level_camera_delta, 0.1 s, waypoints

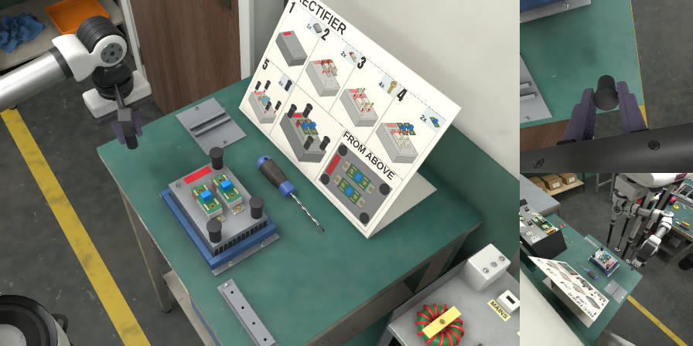R -253 803 698, 0 100 0, -83 0 -56, 25. Base. Camera 906, 0 80 60, 100 0 0

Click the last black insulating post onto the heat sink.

R560470440499500500493 B500500500
